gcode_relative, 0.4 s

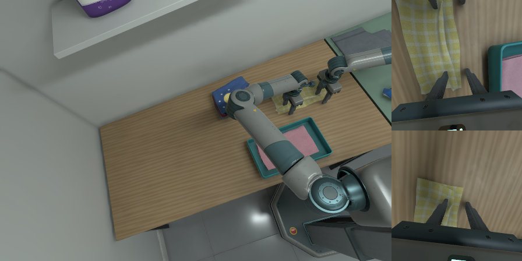R 569 -114 18, -6 -1 -100, -100 -6 6, 56. L 564 75 18, -5 0 -100, -100 -6 5, 56. Base. Camera 74 494 1207, 40 9 -91, -24 -95 -20

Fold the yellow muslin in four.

T1 G91 G1 X5.5 Y-1.0 Z15.1 A0.0 B0.0 C0.0 S48.1
T2 G91 G1 X5.6 Y1.9 Z15.1 A-0.1 B-0.5 C0.0 S47.6
